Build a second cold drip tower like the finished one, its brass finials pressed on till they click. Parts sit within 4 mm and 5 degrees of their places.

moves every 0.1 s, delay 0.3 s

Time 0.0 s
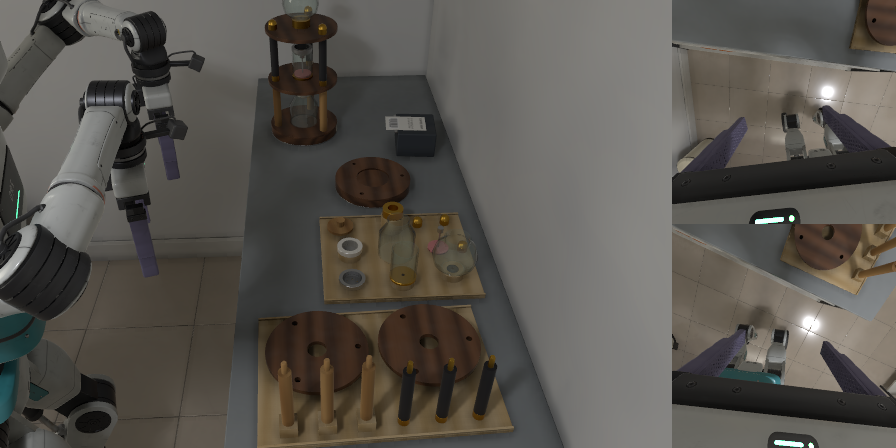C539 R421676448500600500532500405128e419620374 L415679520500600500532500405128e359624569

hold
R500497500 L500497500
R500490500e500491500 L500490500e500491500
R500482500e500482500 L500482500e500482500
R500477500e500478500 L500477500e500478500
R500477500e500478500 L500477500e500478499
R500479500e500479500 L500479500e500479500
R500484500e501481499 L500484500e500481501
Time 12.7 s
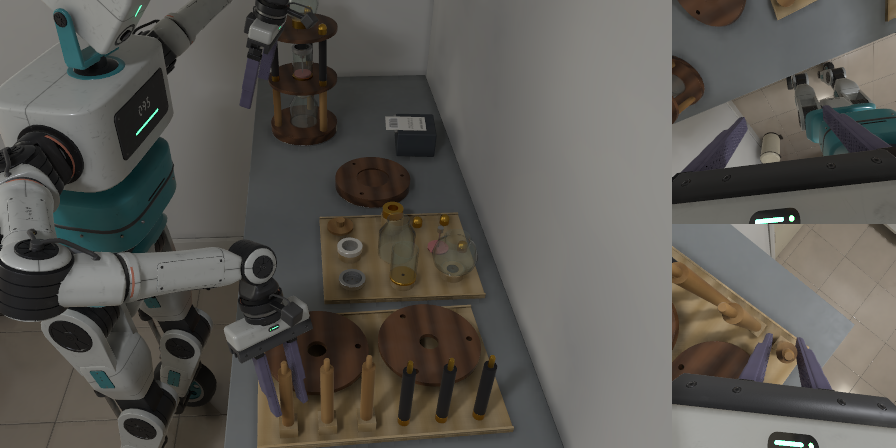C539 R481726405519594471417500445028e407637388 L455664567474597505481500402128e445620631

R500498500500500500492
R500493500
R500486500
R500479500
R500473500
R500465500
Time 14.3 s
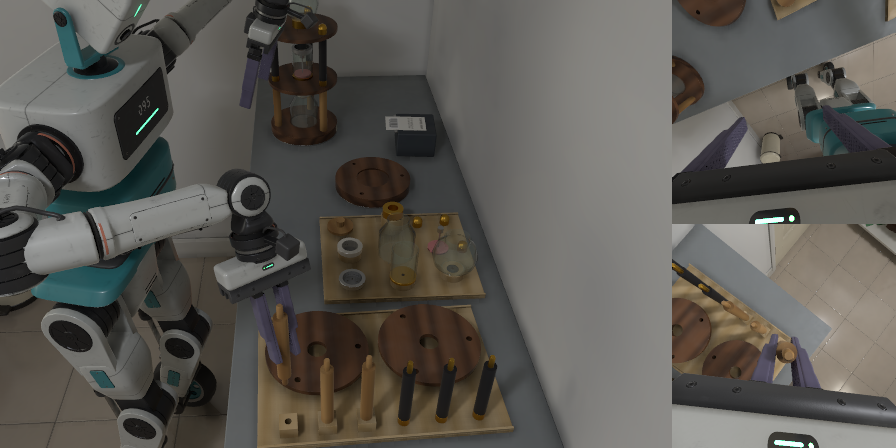C539 R481693405519594471417500445021e402626388 L455664567474597505481500402128e445620631

B500500509
B500500518
B500500528
R501500501 L500500501 B500500536
B500500545
B500500552
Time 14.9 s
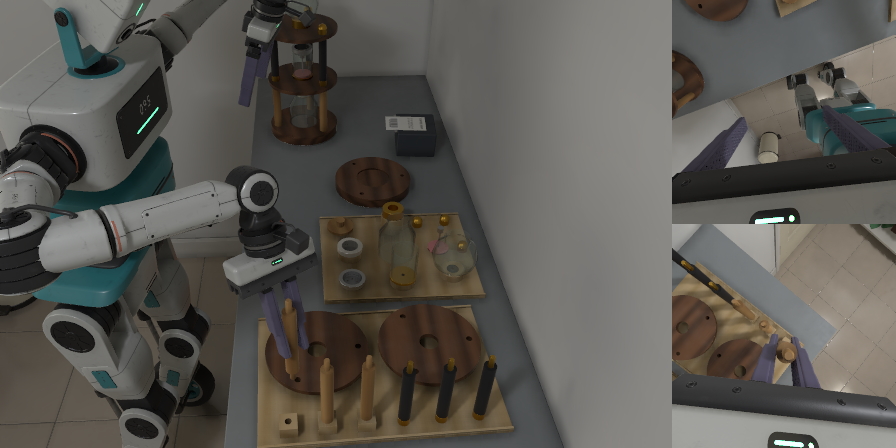C539 R485694409520594472419500442021e405626389 L453664570474597504485500401128e442620633

B500500559
R500500501500499500500 B500500565
L499500501 B500500571
B500500575
R500499501 B500500578
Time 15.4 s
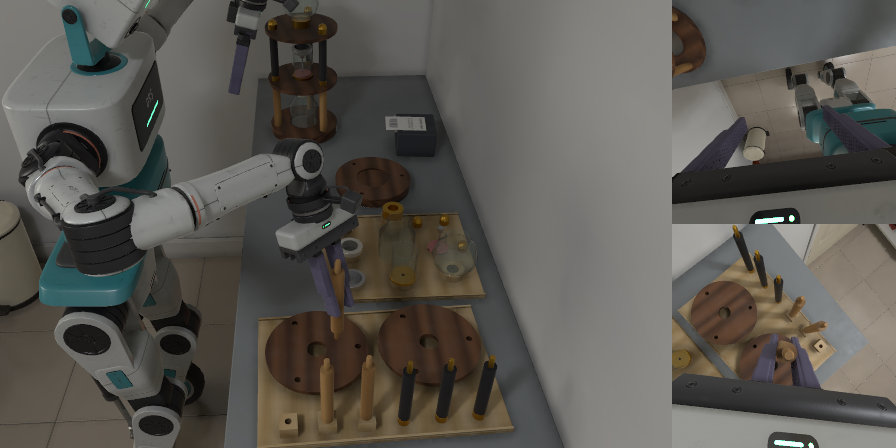C539 R505694433525594476432500427021e429626397 L442664584474597499504500400128e420620643

B500500579
B500500580
B500500579
B500500578
B500500575
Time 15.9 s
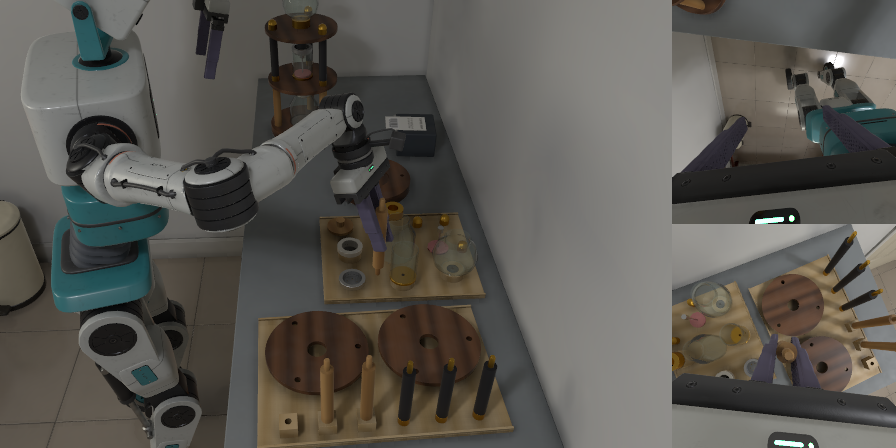C539 R524694475531594485456500410021e461626418 L419664602476597491533500406128e383620651

B500500572
B500500567
B500500561
R500500499 B500500554
B500500546
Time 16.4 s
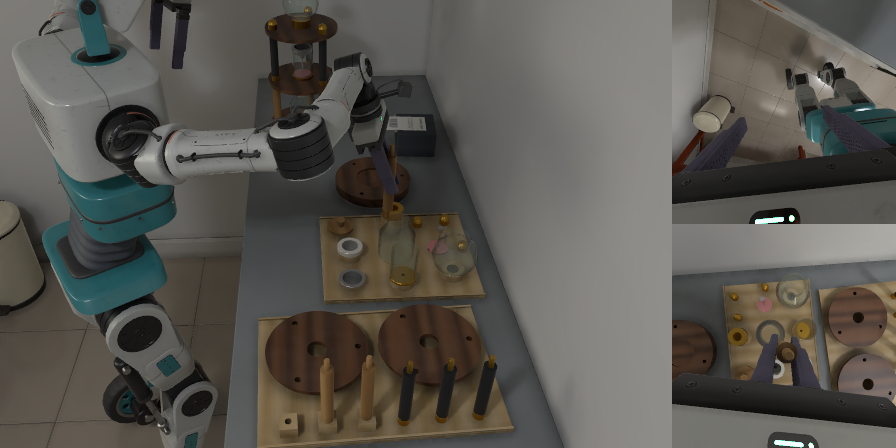C539 R530694520534594494484500401021e487626448 L394664611479597484559500419128e344620648

L501500500 B500500538
B500500530
R501500499 B500500521
B500500511
L501500499
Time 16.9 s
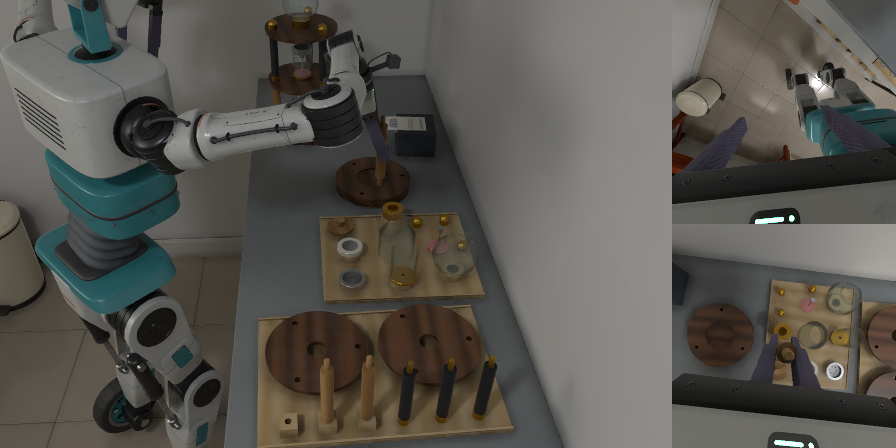C539 R528694548535594501502500400021e499626471 L377664613482597481573500431128e319620640

R500500499
hold
hold
R500500500500501500500
R500500500
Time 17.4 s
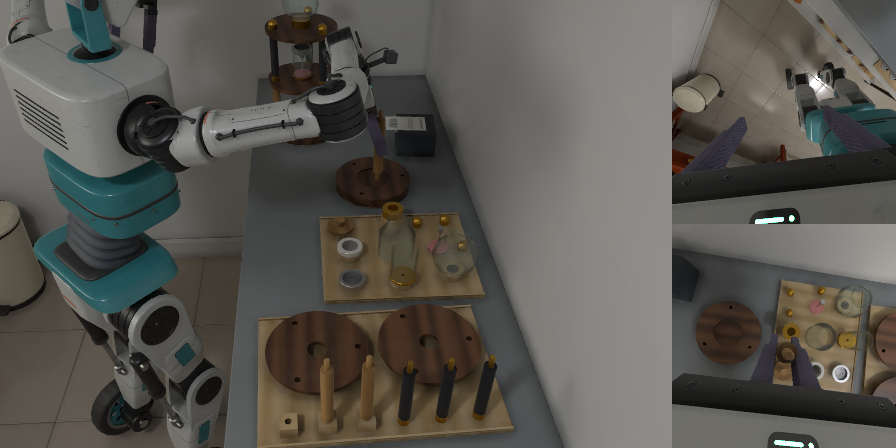C539 R527694552535594502505500400021e501626476 L374664613483597480575500433128e314620637

hold
hold
R502502505500499500500
R506505512500498500500
R510510522500496500500
R514514531500495500500
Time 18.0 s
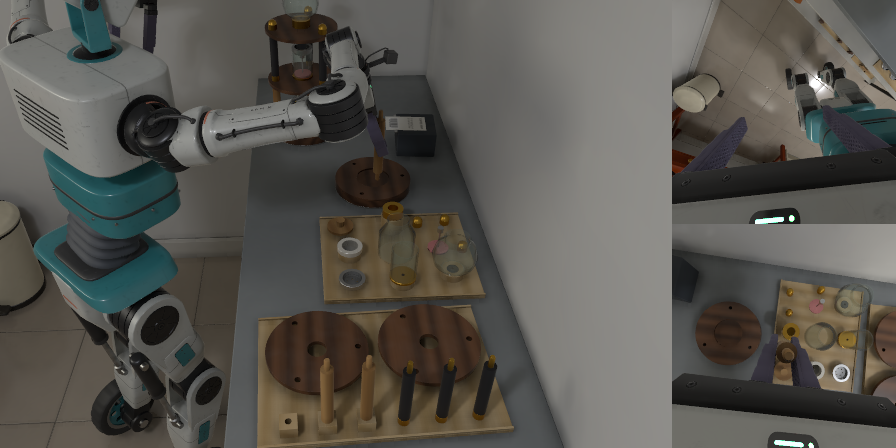C539 R527694552535594502504500400021e501626476 L374664613483597480575500433128e315620638

R516517536500494500500
R518518539501493500500
R519518541501492499500
R518519541501492499500
R518519541501492499500
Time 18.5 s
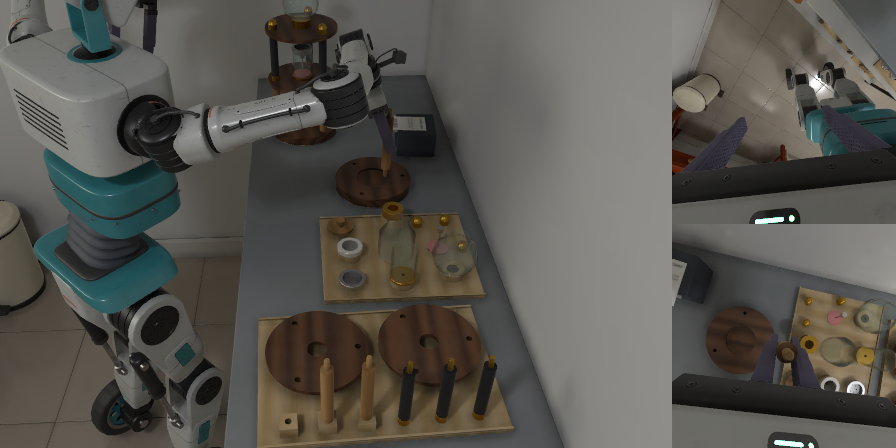C539 R534701567534594504513499401021e502628489 L374664613483597481575500433128e314620637

R518519540501493500500
R517518537501493500500
R515516531501493499500
R510515520
R505513510
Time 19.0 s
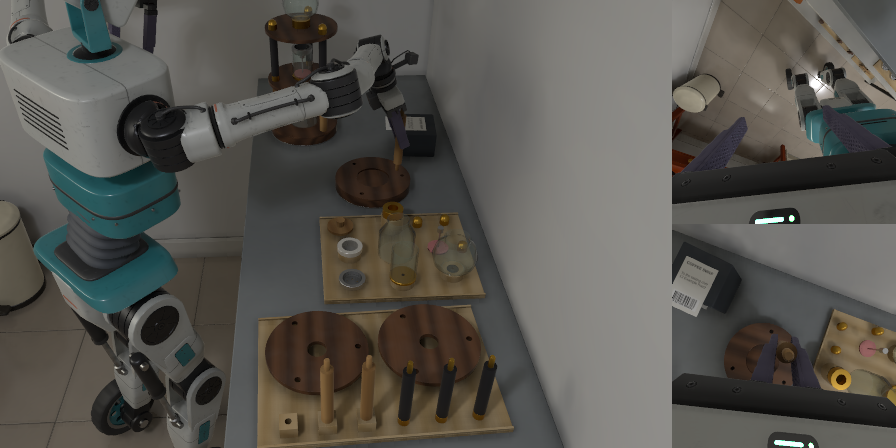C539 R543711590532594509527500404021e500635510 L374664613483597481574500433128e314620637

R502507503
hold
R500500500
R500500500
R500501500
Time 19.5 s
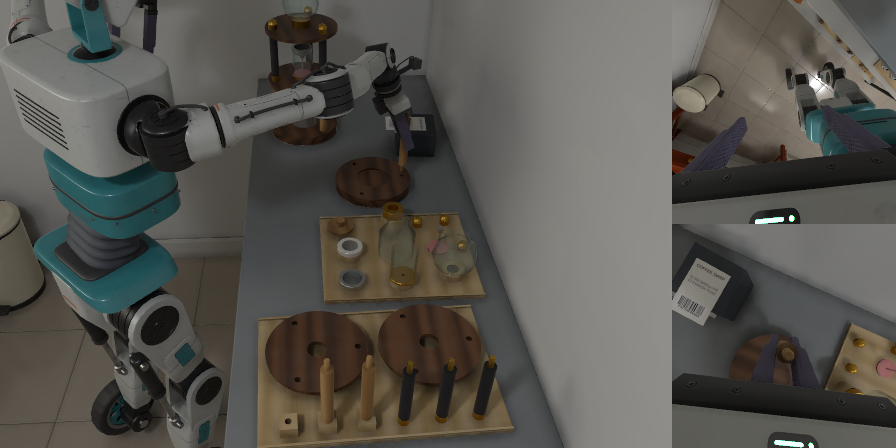C539 R547718597533594511532500405021e497642521 L374664613483597481574500433128e315620637

R501504499499500500500
R501507498
R501509499
R501509500
R500510500
R499511500
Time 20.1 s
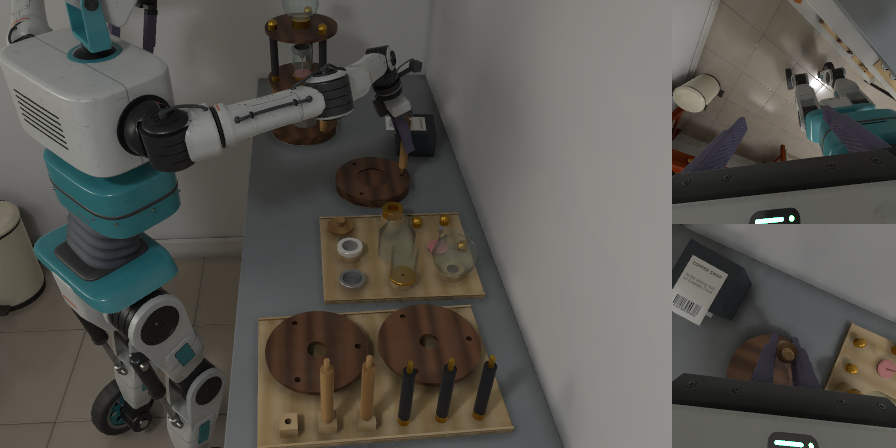C539 R547720597533594510532499405021e497643522 L374664613483597480575500433128e314620638

R499512500
R500511500
R500507500
hold
hold
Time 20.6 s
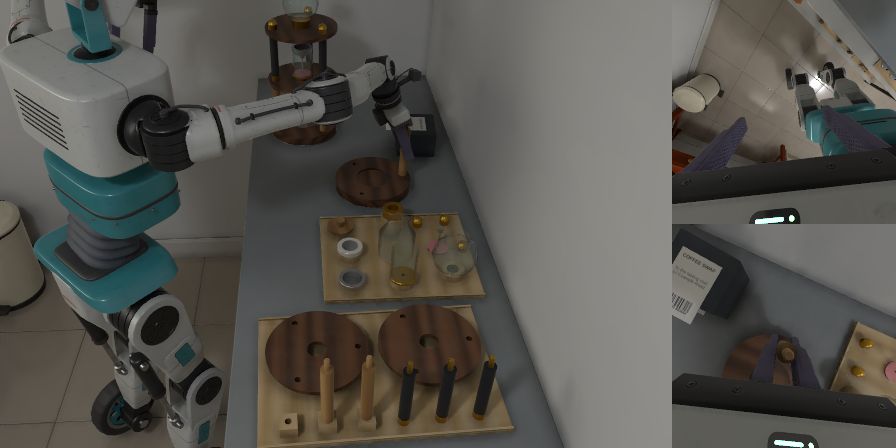C539 R547726597533594510532500405021e497646522 L374664613483597480575500433128e314620638

hold
R500502500500500500513
hold
hold
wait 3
R500495500
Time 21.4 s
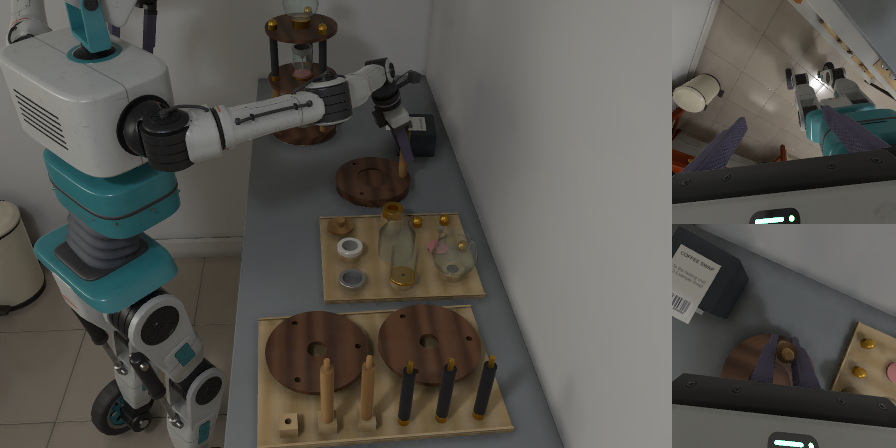C539 R547727597533594510532499405029e497647522 L374664613483597480575500433128e314620638

R500488500
R500477500e500484497
R500466500
R500460500
R500459500
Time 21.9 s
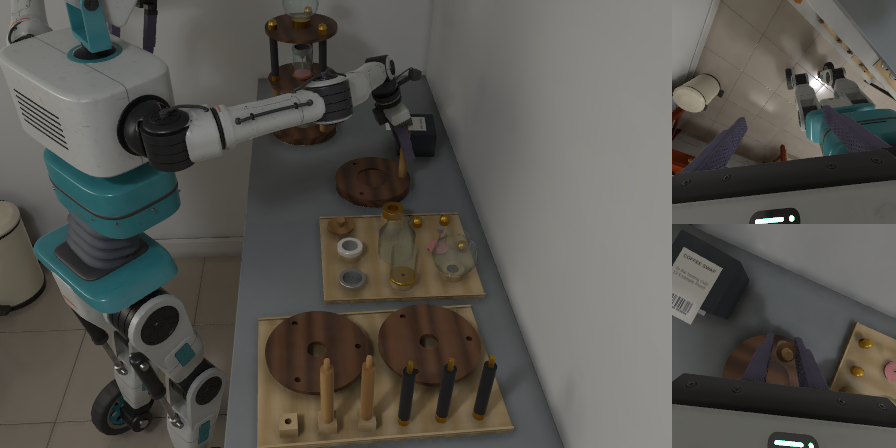C539 R547724597533594510532499405034e497646522 L374664613483597480575500433128e314620638

R500458500
R501457500
R499464492500503500500
R498477476500508500500
R497489461500512500500
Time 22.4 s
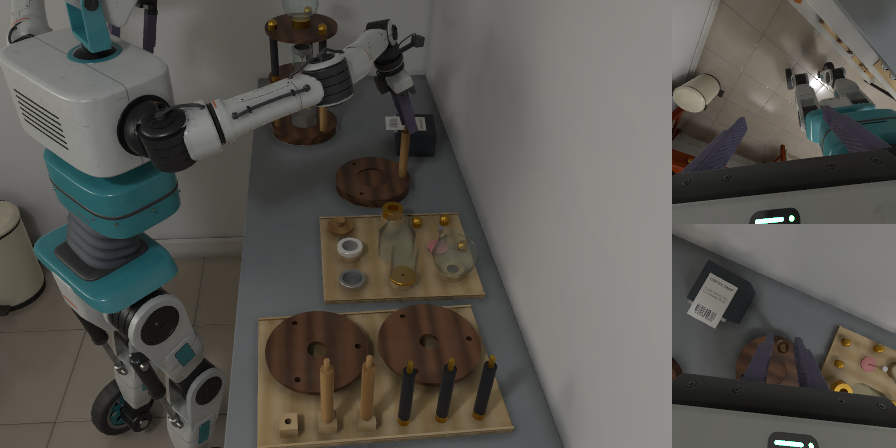C539 R547701597533594511532500405034e496635520 L374664613483597480575500433128e315620638

R496496451500515500500
R496499447500517500510
R495500446499518501500
R495499446499518501500
R495500446500517501500e501497460
